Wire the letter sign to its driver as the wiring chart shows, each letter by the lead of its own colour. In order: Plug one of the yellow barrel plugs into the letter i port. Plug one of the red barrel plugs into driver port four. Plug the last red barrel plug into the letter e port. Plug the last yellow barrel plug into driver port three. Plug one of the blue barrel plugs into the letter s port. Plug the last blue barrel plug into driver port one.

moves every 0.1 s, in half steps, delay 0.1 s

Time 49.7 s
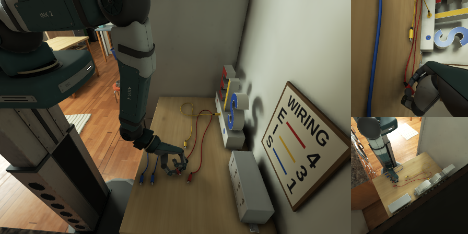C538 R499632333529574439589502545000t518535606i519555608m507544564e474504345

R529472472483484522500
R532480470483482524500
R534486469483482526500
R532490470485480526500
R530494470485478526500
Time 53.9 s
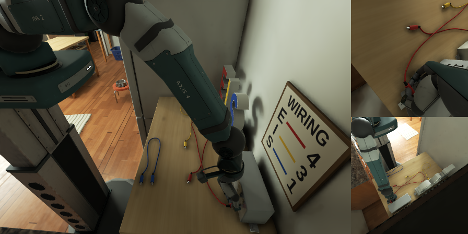C538 R539628302528569434502569573000t518536606i519556608m507545563e472506338

hold
hold
hold
R508494503t502521488i505478481
R509492505t503522487i506477480
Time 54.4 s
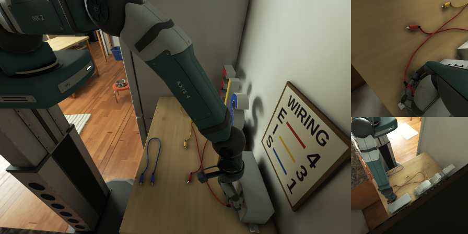C538 R539628302528569434502569573000t519536606i519555608m507545563e472506338

R513492504t503523487
R516492502
R520492499
R522492499
Rt501524483i506477482
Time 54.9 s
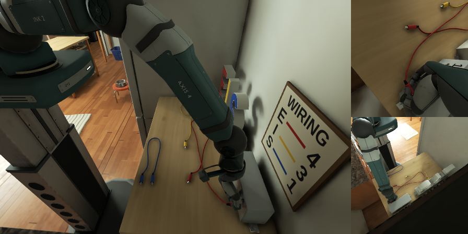C538 R540628302528570434501568573000t521536606i519556608m507545563e472507338

hold
hold
R508492499t499513493i503487492
R500492498t500499500i500499500
R498492498t500497500i500502500
